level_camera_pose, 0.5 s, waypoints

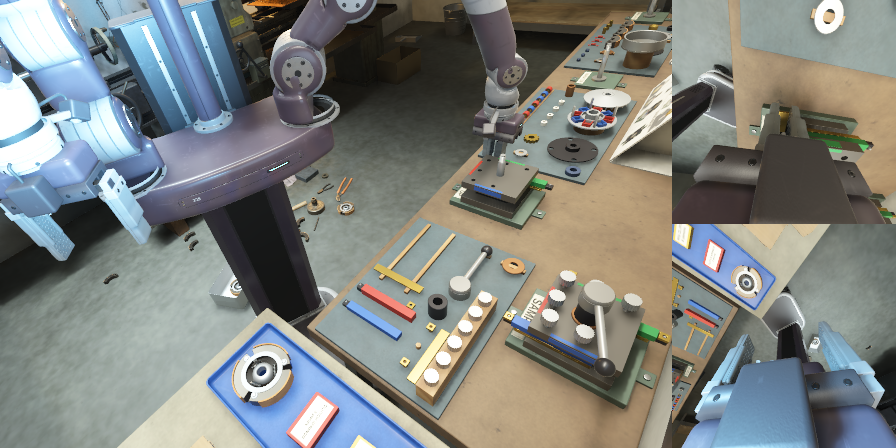R -350 283 339, 0 100 0, -99 0 -12, 94. L 293 563 779, -1 100 0, 75 1 -67, 15. Base. Camera 613, -11 67 74, 99 16 0
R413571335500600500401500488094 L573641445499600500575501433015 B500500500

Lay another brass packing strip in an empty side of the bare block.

L574641444499600500575501433000
